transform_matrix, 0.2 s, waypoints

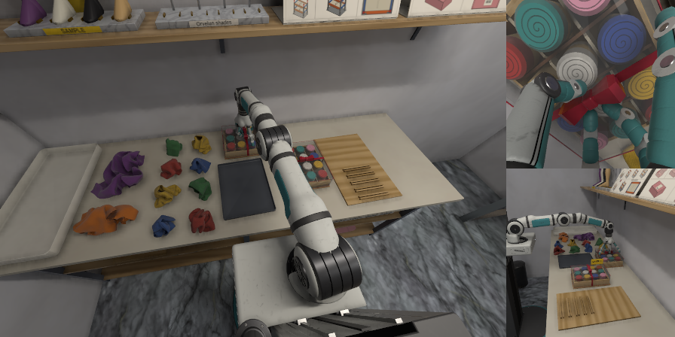R 822 93 97, 5 -1 -100, 0 100 -1, 26, tips 0 -21 146, 96 -31 142, 13 17 146, -13 17 146, -94 -31 142. Base. Camera 17 176 853, 58 -9 -81, -16 -99 0
matrix: -0.999 0.004 0.051 0.822 0.003 1.000 -0.009 0.093 -0.051 -0.009 -0.999 0.097; gripper: 0.026; thumb: 0.000 -0.021 0.146; index: 0.096 -0.031 0.142; middle: 0.013 0.017 0.146; ring: -0.013 0.017 0.146; little: -0.094 -0.031 0.142
base: 0.000 0.000 0.000

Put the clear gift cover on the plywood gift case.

matrix: -0.998 -0.004 0.059 0.812 -0.005 1.000 -0.004 0.095 -0.058 -0.004 -0.998 0.147; gripper: 0.047; thumb: 0.000 -0.032 0.146; index: 0.112 -0.036 0.130; middle: 0.019 0.026 0.146; ring: -0.019 0.027 0.146; little: -0.108 -0.035 0.133
